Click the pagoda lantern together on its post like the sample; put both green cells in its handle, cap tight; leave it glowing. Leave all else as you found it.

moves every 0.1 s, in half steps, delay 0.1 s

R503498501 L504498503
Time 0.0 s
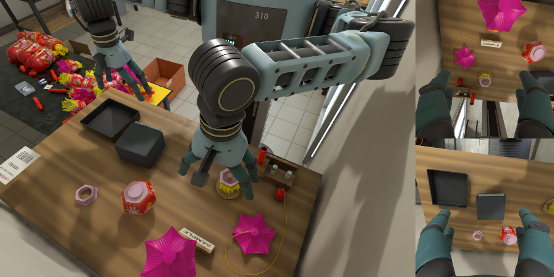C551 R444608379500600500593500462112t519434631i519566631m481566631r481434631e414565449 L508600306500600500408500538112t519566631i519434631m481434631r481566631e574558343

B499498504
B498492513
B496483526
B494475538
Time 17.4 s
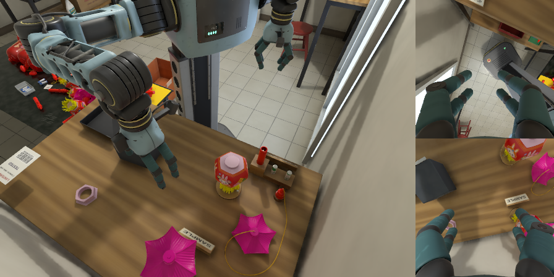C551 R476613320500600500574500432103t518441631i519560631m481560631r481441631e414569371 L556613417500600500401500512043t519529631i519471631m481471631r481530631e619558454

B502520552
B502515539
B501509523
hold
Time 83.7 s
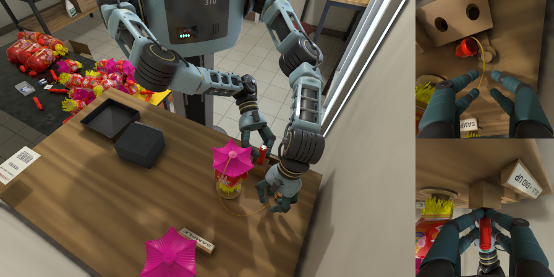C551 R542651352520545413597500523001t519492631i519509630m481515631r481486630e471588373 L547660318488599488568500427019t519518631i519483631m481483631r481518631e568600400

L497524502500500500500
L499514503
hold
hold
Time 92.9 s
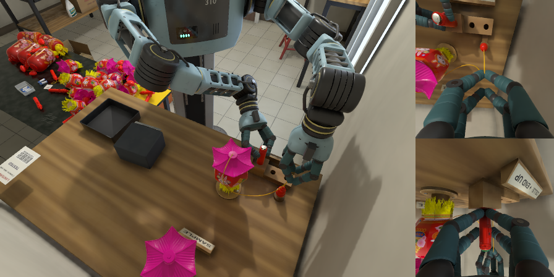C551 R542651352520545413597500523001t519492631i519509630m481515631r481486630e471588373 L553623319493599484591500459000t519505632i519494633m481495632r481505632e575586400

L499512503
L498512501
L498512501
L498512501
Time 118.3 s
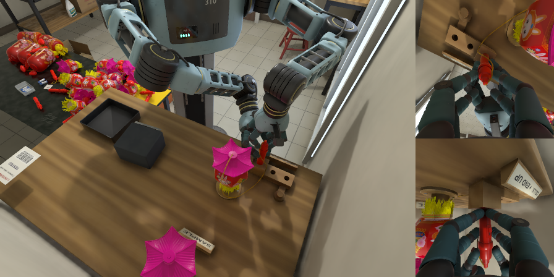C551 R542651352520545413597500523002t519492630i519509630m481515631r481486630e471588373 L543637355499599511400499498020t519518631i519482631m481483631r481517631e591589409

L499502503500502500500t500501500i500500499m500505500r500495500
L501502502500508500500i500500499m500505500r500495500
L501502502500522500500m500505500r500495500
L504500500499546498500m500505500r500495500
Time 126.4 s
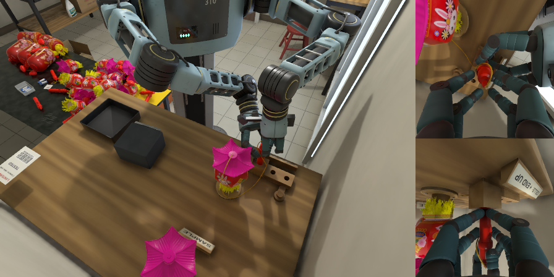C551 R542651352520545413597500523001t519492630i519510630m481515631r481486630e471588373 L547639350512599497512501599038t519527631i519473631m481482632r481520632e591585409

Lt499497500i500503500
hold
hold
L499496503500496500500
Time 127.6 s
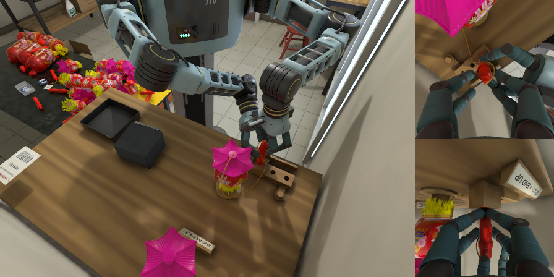C551 R542651352520545413597500523001t519492630i519510630m481515631r481486630e471588373 L547637353510599504455501589033t518524631i519475631m481476631r481523631e591586409

L497500506500466500500r500501500
Lr500502500
hold
Lr500503500
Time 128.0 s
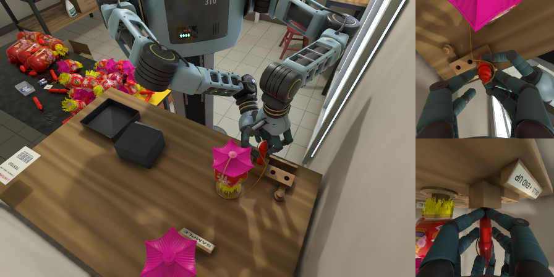C551 R542651352520545413597500523001t519492630i519510630m481515631r481486630e471588373 L546637353509599506443501582033t518524631i519475631m481476631r481523631e591586409

hold
Lt500503500i500497500m500497500r500506501
hold
L498498501500498500500i500498500r500506501
L497498504500486500500r500506501
L496498505500466500500
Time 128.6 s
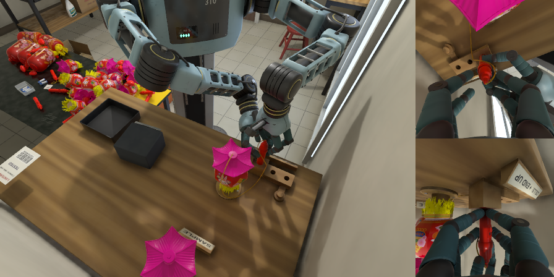C551 R542651352520544413597500523001t519492630i519510630m481515631r481486630e471588374 L546637353509599506442501581038t518527631i519473631m481473631r481526631e591586408

L493500508500438500500r500505500
L490500510500412500500
L485500510498392501500r500499500
L483498507499380503500r500497500
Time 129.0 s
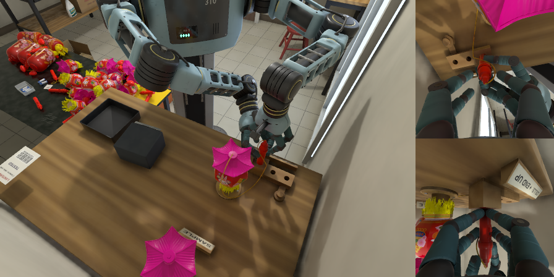C551 R542651352520545413597500523001t519492630i519510630m481515631r481486630e471588374 L546637354507599508423501564038t518527631i519473631m481473631r481531631e590587408

L482500505499378503500r500496500
L484500504501384502500
L488500502501416502500
hold
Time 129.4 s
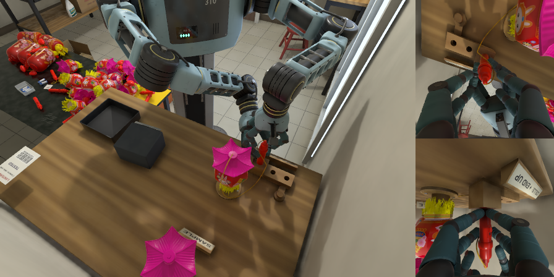C551 R542651352520545413597500523001t519492630i519510630m481515631r481486630e471588373 L543637355500599510400500499038t518527631i519473631m481473631r481528631e591589409

L494500501500478500500
hold
Lm500504499
hold
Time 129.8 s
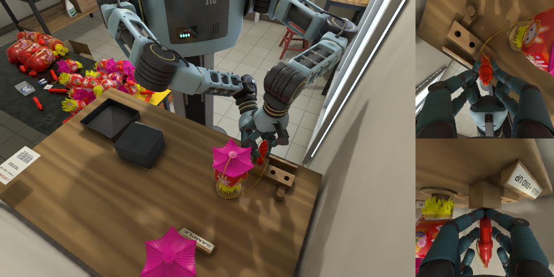C551 R542651353521544413597500523001t519492630i519510630m481515631r481486630e471588373 L542636355498599510401500484038t518527631i519473631m481470632r481527631e591589409

Lm500505499
L499502503500502500500t500502500i500497500m500502500r500502500
L500502504498508501500m500501500
L501502506497520499500
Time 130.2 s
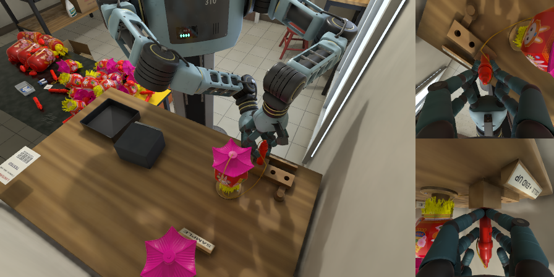C551 R542651353521544413597500523001t519492630i519510630m481515631r481486630e471588374 L542637355498599510401500485041t518529631i519472631m481472631r481528631e591589409

L506502506497546499500
L509502504498572497500m500499500
L512500500498598497500
L514500497500614496500m500497501
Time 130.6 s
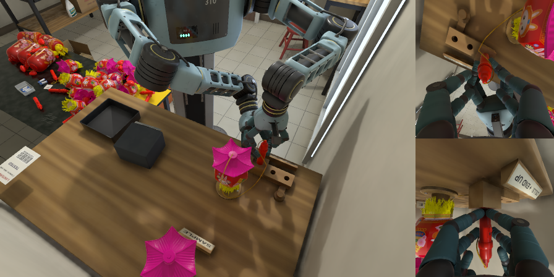C551 R542651352520544413597501523001t519492630i519510630m481515631r481486630e471588374 L543637356502600509401501516042t518529631i519471631m481473631r481529631e591588409

L515498494501620497500
L514498492501618497500
L511498491501602497500m500499500
L507498492501584497500
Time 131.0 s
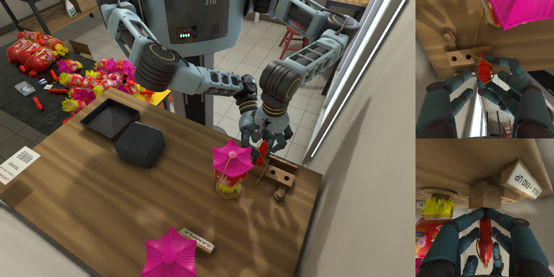C551 R542651352520545413597500523001t519492630i519510630m481515631r481486630e471588373 L546637355509599505429502571043t518529631i519471631m481471631r481529631e591587409

L503498494501554497500
L501500497499530498500
hold
Lr500497499
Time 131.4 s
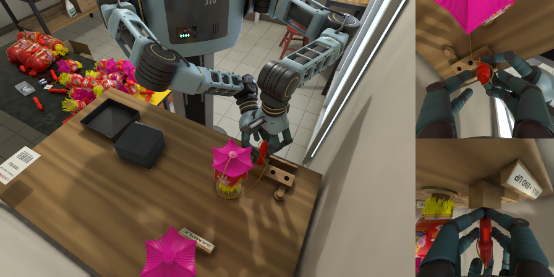C551 R542651352520545413597501522001t519492630i519510630m481515631r481486629e471588374 L546637353510599503448503585043t518529631i519471631m481470631r481533632e591586409

Lr500496499
Lr500495499
L504502503502502499500t500495500i500506500m500505500r500494499
L506504499503512501500r500495500
L508506498504522503500t500495500i500506500m500505500r500495500
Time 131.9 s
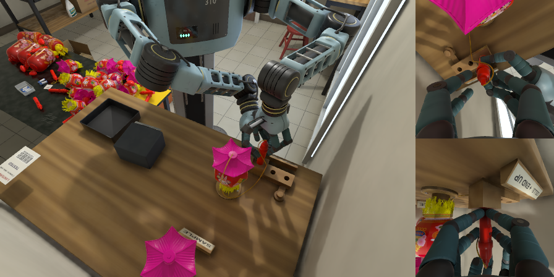C551 R542651352519545413598501522001t519492630i519510630m481515631r481486630e471588374 L546637353510599503449503586035t518526631i519474631m481473631r481532631e591586409

L510510497504526503500t500495500i500506500m500505500
L509512500503522501500t500495500i500506500m500505500
L509512500t500495500i500506500m500505500r500495500
L510512501t500495500i500501500m500505500r500500499
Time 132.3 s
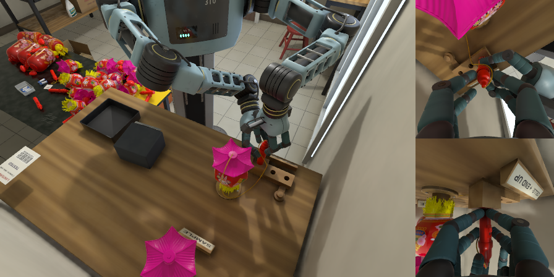C551 R542651352518544412598502521001t519492630i519510630m481515631r481486630e472589374 L546637352509600504459500591024t518520631i519479632m481479631r481535631e591586409

Lt500495500m500505500
L509510504499504498500t500495500m500505500r500499500
Lt501500500m500505500r500500501
Lt500501500m500505500
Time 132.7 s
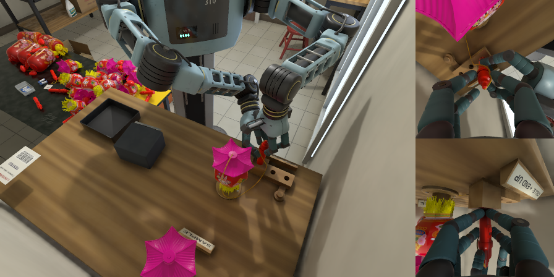C551 R542651353518544412598502521001t519492630i519510630m481515631r481486630e472589374 L546638352509600504460500592021t518516631i519479632m481484631r481537631e591586409

Lm500505500
Lm500505500
Lm500505500
Lm500505500
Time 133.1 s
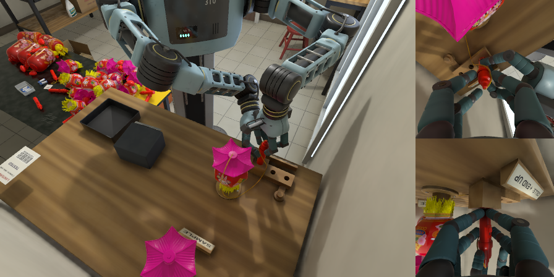C551 R542651353518544412598502521001t519492630i519510630m481515631r481486630e472589375 L546638352509600504460500592022t518518631i519479632m481490631r481537631e591586409

Lm500505500
Lm500505500
Lm500505500
L510508506499504498500m500505500
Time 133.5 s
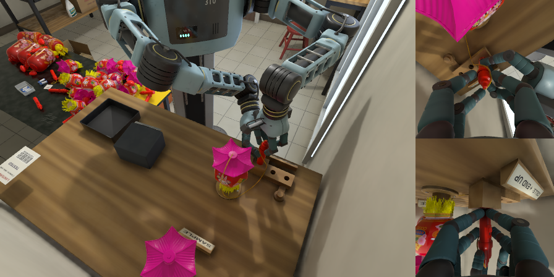C551 R542651353518544412598502521001t519492630i519510630m481515631r481486630e472589375 L546638352509600504460500592022t518518631i519479632m481496631r481537631e591586409

L511508503499512498500t500493498i500510497m500508496r500490500
L511508503499522498500i500511497
L512508500498534497500r500490499
L512508498498546497500t500495498
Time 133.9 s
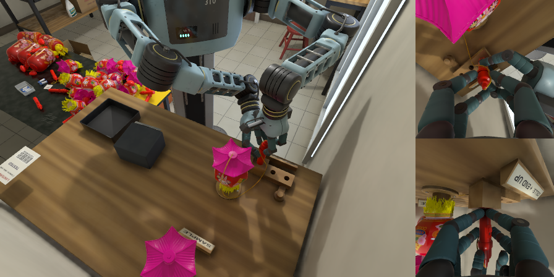C551 R542651353517544412598503521001t519492630i519510630m481515631r481486630e472589375 L545638352509600503467500594017t518515631i519481631m481503628r481536631e591586409

L514510497498554497500
L516510496498560497500m500501500r500491500
L509508495497560499500
L506508494498558497500
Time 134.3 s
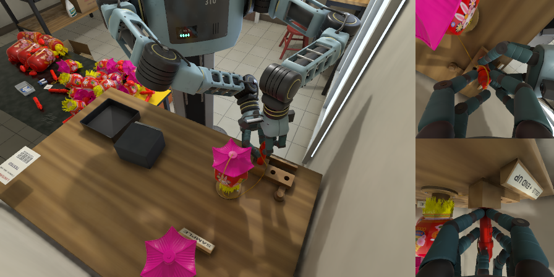C551 R542651352519545413598501522001t519492630i519510631m481516631r481487629e471588374 L547638351510600500491501600017t519514630i519481631m481504628r481527630e591586409

L506508494499554498500
L506508494498550497500
L504508495499536498500i500510497m500501500
Lt499495499i500512496m500502499r500498499
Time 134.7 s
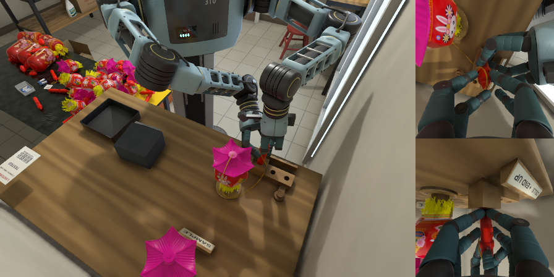C551 R542651352520545413597501523001t519493630i519510631m481517631r481488629e471588374 L546638350509599496522502598017t520514630i519481631m481504628r481526630e592585410

Lt499494499i500513496m500504498r500496499
Lt499493498i500514495m500504497r500495499
Lt499492498i500516494m500505497r500495499
Lt499491498i500517494m500505498r500495499
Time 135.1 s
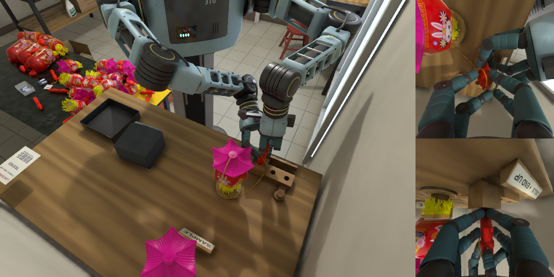C551 R542651352520545413597501523001t519493629i519510631m481517631r481488629e471588374 L546638350509599495526502596015t520513629i519482631m481507626r481523629e592585410

Rt500531478i500456460r500541467 Li500518494m500505498r500494499
R498498501t500522486i500465474m500462474r500532479 L504506500t499490497i500520493m500505497r500493498
R497498504t500500497i500490493m500485492r500509495 L503506501t498489496i500521492m500506496r500492498
R497500515502500499500t500484502i500512500m500505500r500490502
R496502530510500501500t500481502i500516500m500508499r500487502
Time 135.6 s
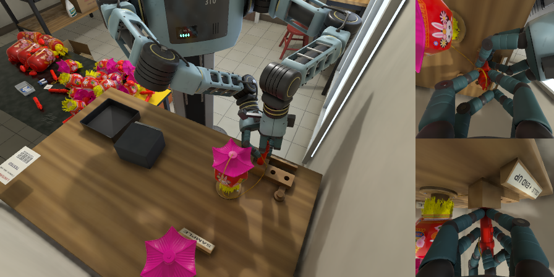C551 R542651352520545413597500523004t519490628i519510629m481519631r481486629e471588374 L546638350509599495526502596013t519512630i519483631m481509625r481521629e592585410

R492508539518500504500i500518502m500508500r500486502
R488514536525500504500i500509501m500505500r500492501 Lt500493498i501514495m500501500r500499500
R481520524526500506500t500498500i500503500m500501500r500497500 Lt500496499i501510497m500497502r500504501
R479520516526500506500r500501500
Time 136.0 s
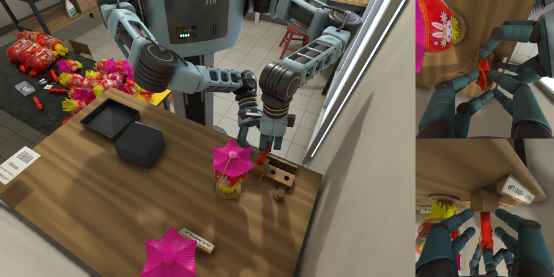C551 R541653358519555418597500523036t519474631i519526631m481526631r481474631e469589373 L546638350509599495526503596013t519512630i519483631m481509626r481522630e592585410

R482516508t500501500i500499500r500501500 L501506502
hold
hold
R498500501503500501500
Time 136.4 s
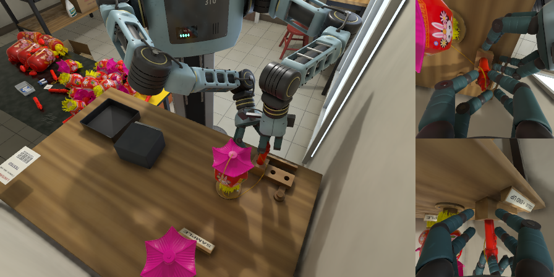C551 R538655359518561423597500523034t519475631i519525631m481526631r481475631e467589371 L546638350509599495526502596013t519512630i519482631m481507627r481524630e592585410

hold
hold
R497500490
R495500482
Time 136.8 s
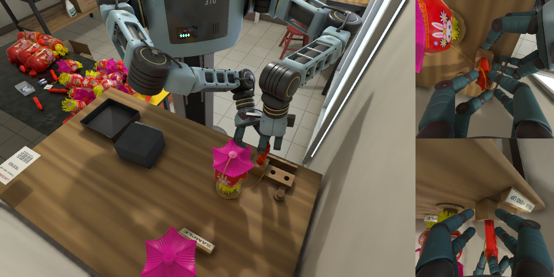C551 R538655359518562423597500523034t519475631i519525631m481526631r481475631e466589371 L546638350509599495526502596013t519512630i519482631m481507627r481525630e592585410

R494498481
R494498485
R495494491
R498488497
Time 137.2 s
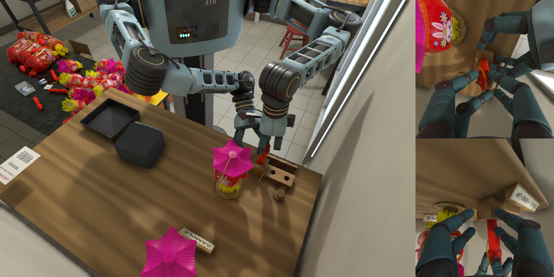C551 R538655356518562423597500523034t519475631i519525631m481526631r481475631e465589370 L546638350509599495526502596013t519512630i519482631m481507627r481525630e592585410

R499484498
R499482498m500498500
R499480498e502484499
R499478498m500496500
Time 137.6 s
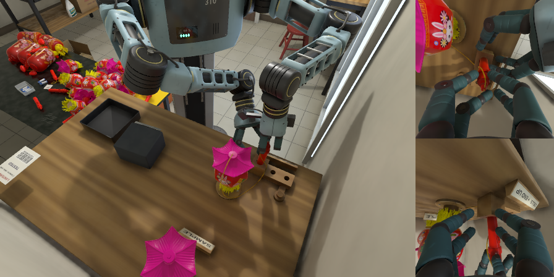C551 R538653356518562424597501523034t519475631i519525631m481528631r481475631e464587370 L546638350509599495526503596014t519512630i519482631m481507627r481525630e592585410

R501480502
R502484503m500495499
R507488512m500494498
R510494517m500492498
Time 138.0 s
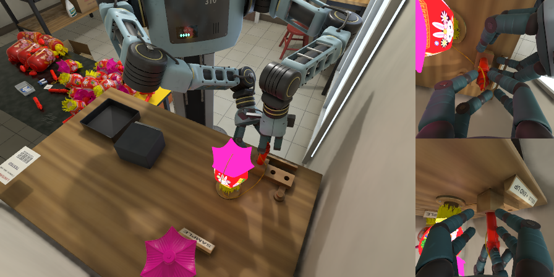C551 R538651357518562423597501523034t519475631i519525631m481529632r481475631e465585370 L546638350509599495526503596014t519511630i519482631m481507627r481525630e592585410

R510500517m500492498
Rm500495499
Rm500501500
Rm500503501
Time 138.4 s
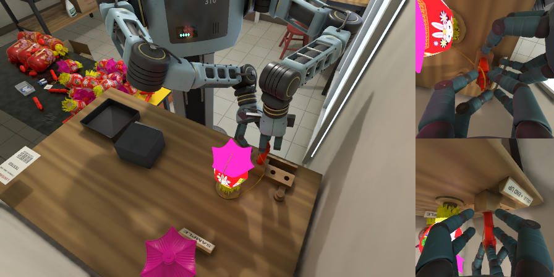C551 R539651359518562423597500523034t519475631i519525631m481522630r481475631e466586371 L546638350509599495526503596014t519511630i519482631m481507627r481525630e592585410

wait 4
R500500500
R502500499
hold
R501498502 Lt500497500i499512496
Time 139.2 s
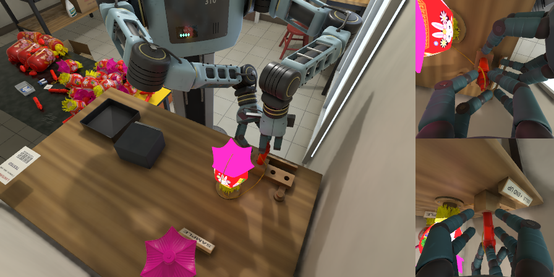C551 R540651359518562423597500523034t519475631i519525631m481524631r481475631e467586371 L546638350509599495526503596014t519511630i519482631m481507627r481525630e592585410

hold
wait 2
R497486520t500494500i500506500m500507500r500494500 L501504502t500497499i499509497
R495472540t500492500i500508500m500509500r500492500 L501502502t500499500i500503499
R492456559 L501500502t500501500i500499500m500499500r500501500
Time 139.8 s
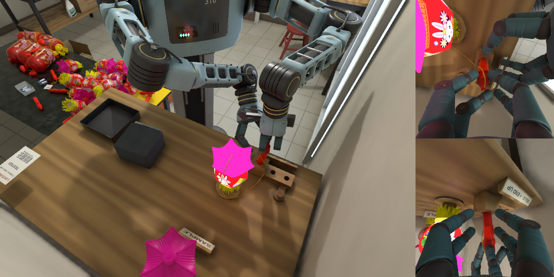C551 R539650360518562423597500523039t519472631i519527631m481527631r481473631e467586371 L546638350509599495526502596014t519512630i519482631m481507627r481525630e592585410

R488446569m500504500 L501494502t500503500i500497500m500496500r500504500
R484432575 L501470502t500506500i500495500m500494500r500506500
R480424580 L502440503t500520500i500483499m500469503r500517500
R478422576e515468506 L505414513t500520501m500466504r500515501
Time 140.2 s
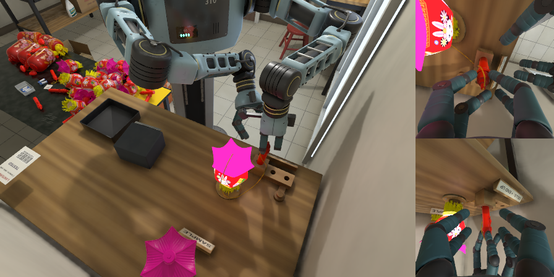C551 R538641370518562424597500523049t519467631i519532631m481533631r481467631e468583372 L547636350510599495526502597023t519517631i519477631m481502627r481529630e592583410

R479430569e517462509 L513402527t500513500i500492500m500471503r500508501e507476505
R483450548e514466508 L523402549m500483501r500499500
L535410567r500494500e546448545
L542422575r500494500e551440554
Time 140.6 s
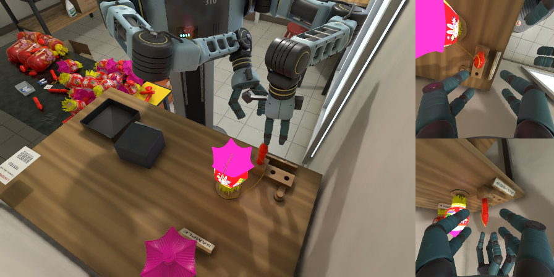C551 R535632379518562424597500523049t519467631i519532631m481533631r481467631e470579373 L548623353510599495526503597051t519533631i519466631m481471631r481539631e594580411

L541436573e546450554
L527456553
L513476532
L503490514
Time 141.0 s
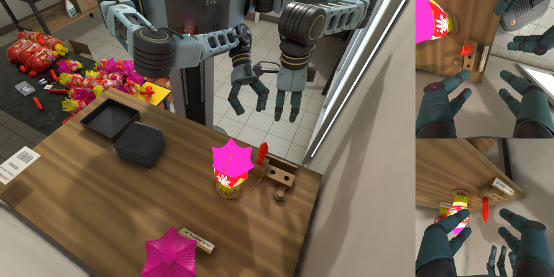C551 R535631381518562423597500523049t519467631i519532631m481533631r481467631e471578373 L555612364510599494526503597050t519533631i519467631m481468631r481534631e603572420

L498496505502500499500
hold
hold
hold
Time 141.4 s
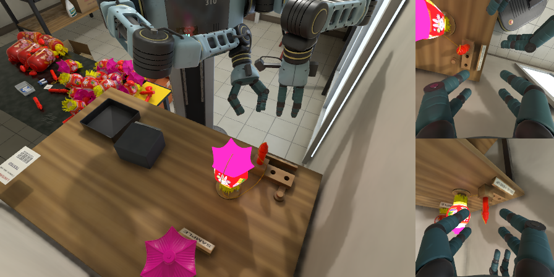C551 R535631381518562423597500523049t519467631i519532631m481533631r481467631e471578373 L555611365510599495526502597050t519533631i519467631m481468631r481534631e603572421

hold
R497498502
hold
hold
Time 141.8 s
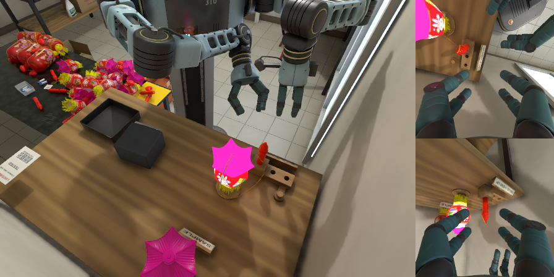C551 R535631381518562423597500523049t519467631i519532631m481533631r481467631e471578373 L555611365510599495526502597050t519533631i519467631m481468631r481534631e603572421

hold
hold
hold
hold
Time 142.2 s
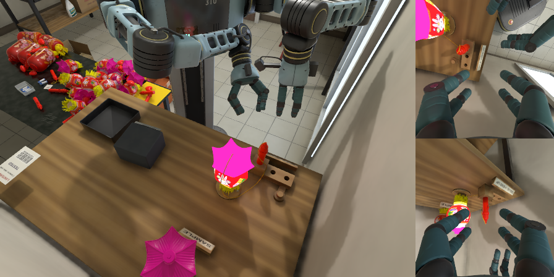C551 R535630381518562423597500523049t519467631i519532631m481533631r481467631e471578373 L555611365510599495526502597050t519533631i519467631m481468631r481534631e603572421

done
